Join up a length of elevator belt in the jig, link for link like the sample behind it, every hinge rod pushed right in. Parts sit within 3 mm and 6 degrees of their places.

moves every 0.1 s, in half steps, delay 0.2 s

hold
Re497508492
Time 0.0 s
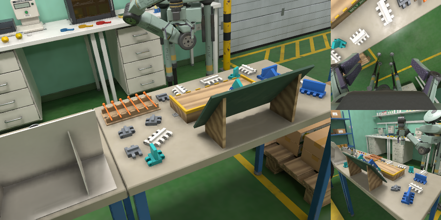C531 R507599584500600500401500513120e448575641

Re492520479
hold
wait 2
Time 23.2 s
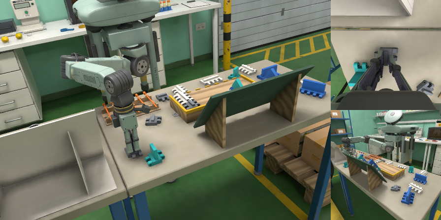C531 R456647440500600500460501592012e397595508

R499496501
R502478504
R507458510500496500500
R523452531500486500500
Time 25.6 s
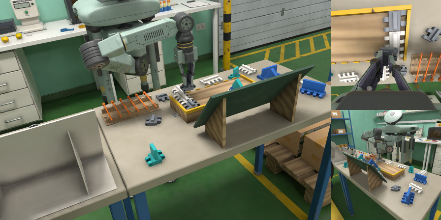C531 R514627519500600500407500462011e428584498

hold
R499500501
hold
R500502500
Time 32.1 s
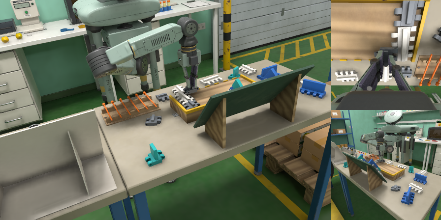C531 R515631521500600500408500460011e431589495

R500512500
R501512499
R501512496
R500510497
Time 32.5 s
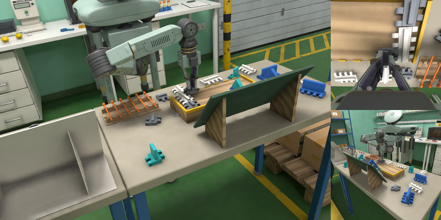C531 R515633521501600499409500460011e431590495

R499510499
R497512500
R497510500
hold
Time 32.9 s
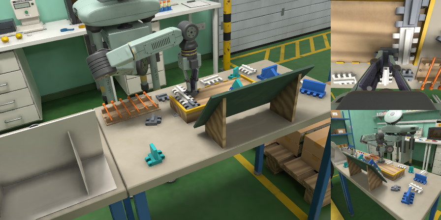C531 R515636520501600500409500460011e430592494

hold
hold
R499502501500500500521
hold
hold
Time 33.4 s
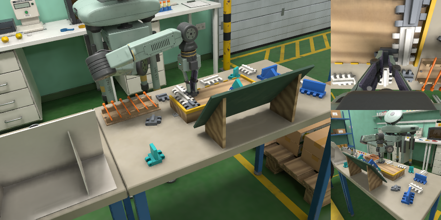C531 R515636520501600500408501460011e430592494

hold
hold
hold
R501488501
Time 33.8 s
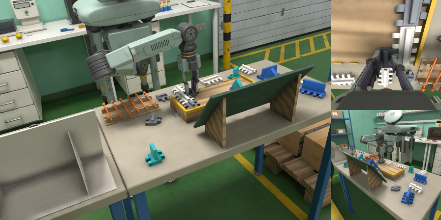C531 R515636521501600500408501460032e430592494

R503464503500502500500
R512456520500512500500
R524470542501530501500
R537488563501548501500e555470503
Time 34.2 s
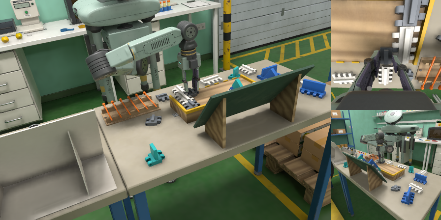C531 R515632521501600500408501461032e431589495

R544500573500562500500e576492493
R546506580500568500500e586500491
R546510580500570500500e589504494
R546512580500572500500e589500500
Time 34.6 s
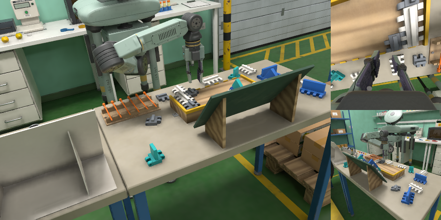C531 R523630534500600499400500496032e445585495

R547516581501572499500e593506504
R545516577501572499500e593512507
R545518577501572499500e594514512
R547520581501572499500e594508521
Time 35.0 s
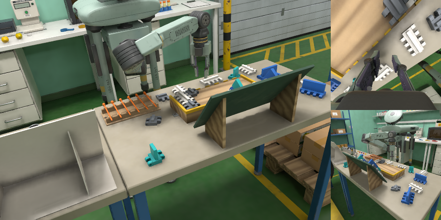C531 R532632551500600499410500544032e465585496

R546524580501568499500e591510526
R538528567501556499500e578516522
R528536546501536499500e563532513
R515530522501516499500e537534502
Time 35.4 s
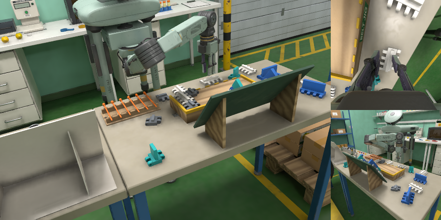C531 R541637567500600500442500582032e484588501

R504518510e517522500
Re504510498
hold
hold
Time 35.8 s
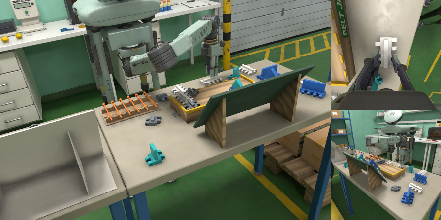C531 R544642572500600500452500588032e489592501

R501510499
R499520499
R499526499
R499524499
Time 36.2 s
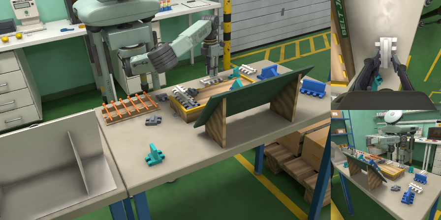C531 R544643572500600500452500588032e489593501

R501516499
R500508500500500500468
hold
hold
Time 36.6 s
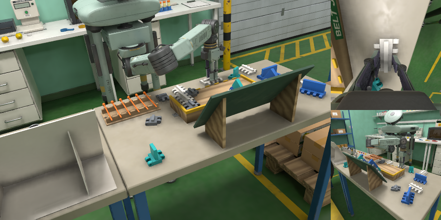C531 R544647571500600500452500588032e489595500

hold
hold
hold
hold
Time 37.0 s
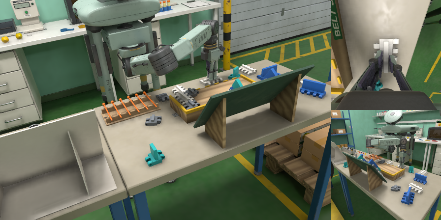C531 R544647572500600500452500588012e489595500

hold
R501496499
R500478497
R497456492500496500500
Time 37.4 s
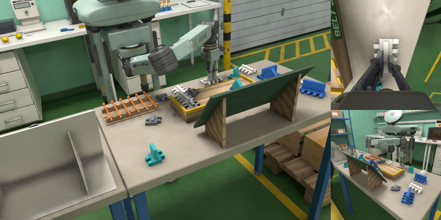C531 R544647572500600500452500588011e489595500

R489440468500484500500
R482438441500468500500
R477442420500454500500
R473446410499444501500e437510473
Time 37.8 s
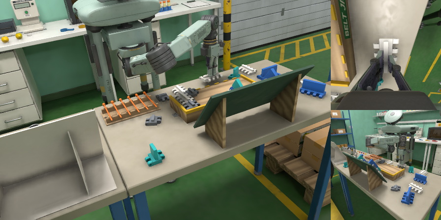C531 R543638567500600500445500584011e483593498

R471458406499440501500e427498477
R470468402499436501500e413484483
R470476399499434501500e409482488
R468478397499432501500e414486492
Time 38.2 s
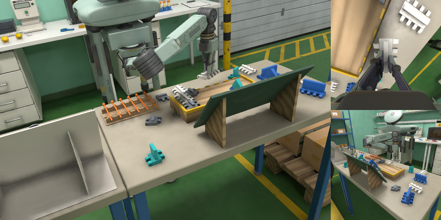C531 R537628549500600501417500556011e468594493

R468484397500432500500e421496493
R467492396499432499500e424500496
R468500397497434500500e431500500
R468506397497434500500e438504501
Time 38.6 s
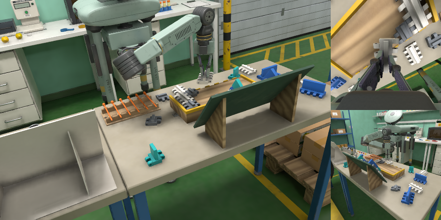C531 R531624527500600501401500511011e451593491

R471510409499440501500e446500504
R474516423500452500500e456506502
R483526454500472500500e472510501
R490536479499488499500e479506502
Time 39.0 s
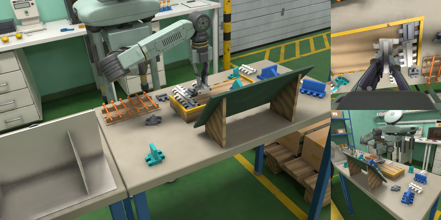C531 R525626508500600501405500468011e439593492

R497524497497496500500e489496503
R499508501
hold
hold
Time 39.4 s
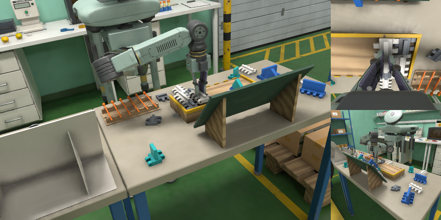C531 R523631503500600500409500460011e436594492

hold
R501502499
R501504499
R500508500501502501500
R500510503
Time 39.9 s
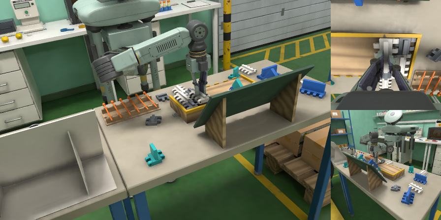C531 R523631503500600500408500460011e437594492

R500510503500500500500
R500510500
R499510499
R499512499
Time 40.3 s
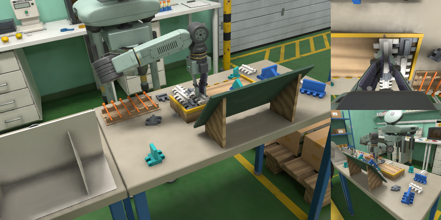C531 R523633503500600500408500460011e436595492

R499512499
R497510500
R497506500
hold
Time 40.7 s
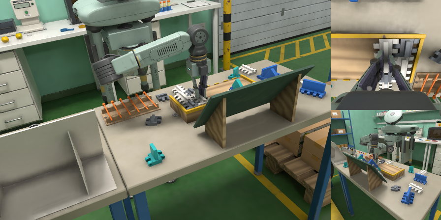C531 R523636503500600500408500460011e436597491

hold
R500502500500500500521
hold
hold
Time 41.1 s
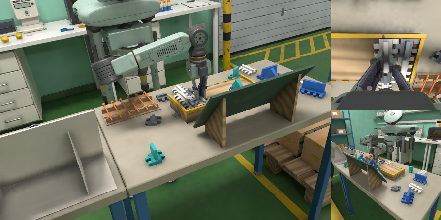C531 R522636503500600500408500460011e436597491

hold
hold
hold
R500496500
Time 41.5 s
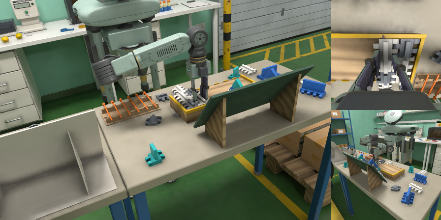C531 R522636503500600500408500460032e436597491

R499476499
R491456495
R470456479
R447470460e451492514
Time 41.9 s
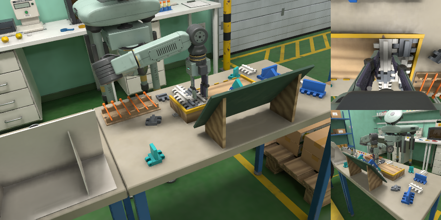C531 R522632503500600500408500460032e435595492

R427484444e426482526
R417490437e416486530
R414492434500498500500e423504526
R412494430e427500530
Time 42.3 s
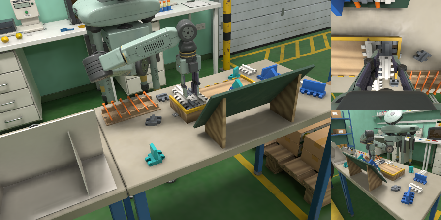C531 R508627492500600500408500460032e422592496

R419496422e438490532
R430498417e458494524
R444502405
R454504395
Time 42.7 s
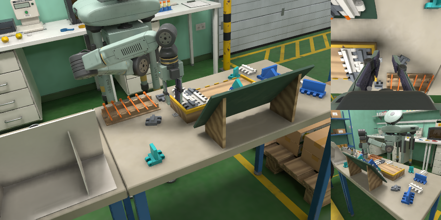C531 R492626477500600501409501459032e409592502

R464506396
R467508393499498501500
R468510395
R468510395
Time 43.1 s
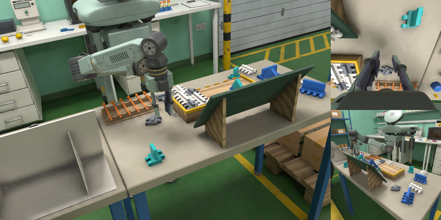C531 R484627455500600501409501459032e411595500

R468512395
R471516403
R482526430
R491530458
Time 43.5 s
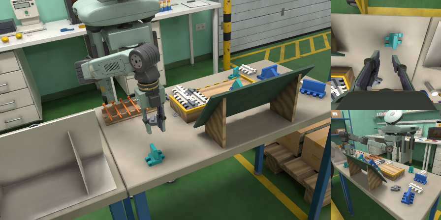C531 R477630434500600502409501458032e418597496

R498522482
hold
R501502499497500500500
R500500500
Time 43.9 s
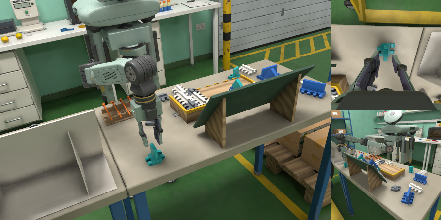C531 R476634429500600501409500458032e420599494

hold
R501502501
R500514500
R500530500
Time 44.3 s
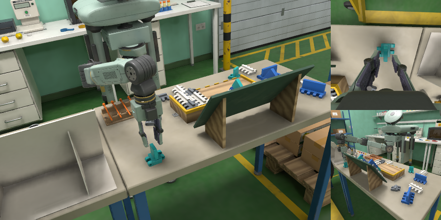C531 R476634429500600500409500458032e420599494

R500538500500502500500
R501538501
R500532500
R500526500
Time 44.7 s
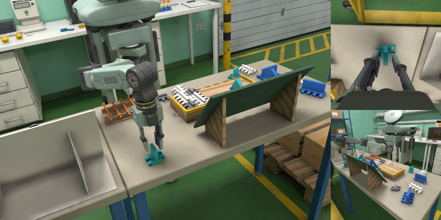C531 R476641429500600500409500459032e418603494

R500518500
R500510500
hold
hold
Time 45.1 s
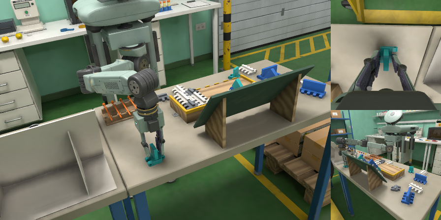C531 R476645429500600500409500459032e417605494

R500500500500502500467
hold
hold
hold
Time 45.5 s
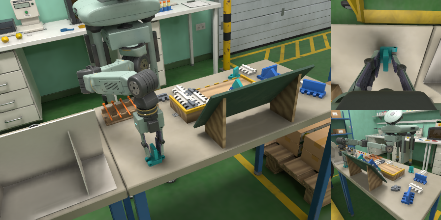C531 R476645429500600500408500460025e417605494

hold
hold
hold
hold
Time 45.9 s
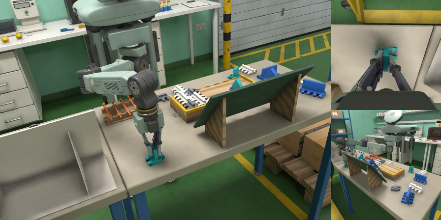C531 R476645429500600500408500460011e417605494

R501488501
R503466506
R509452525
R517452555
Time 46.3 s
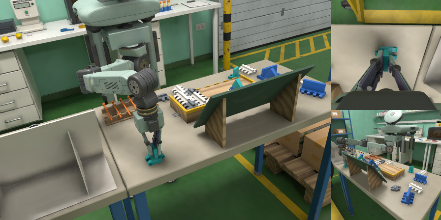C531 R476642429500600500408500460011e417603494

R526458583
R530462598
R533464607
R532466605
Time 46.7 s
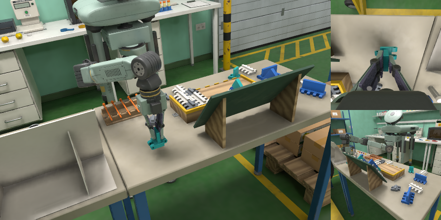C531 R481633444500600499408499460011e412599498

R533468607
R535470608
R543472605
R552472599
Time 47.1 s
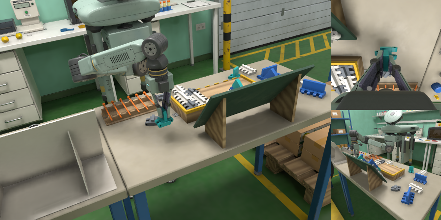C531 R487627466500600499408499460011e409594501

R566476591e534464499
R581480578
R593488565
R603496554
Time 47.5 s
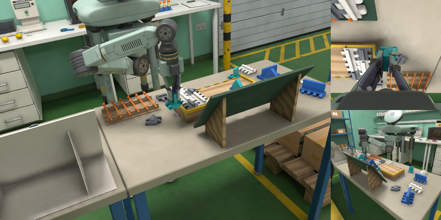C531 R500622485499600499408499460011e415587501

R606504549
R607506547
R603510546
R594512540e589504485
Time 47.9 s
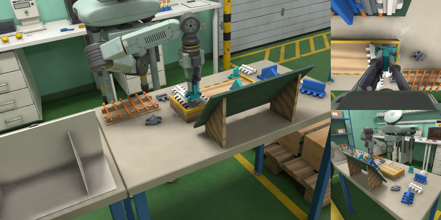C531 R521622495499600500408499460011e434583497

R573520531e570524482
R543534519e541530484
R517534508
R504518501
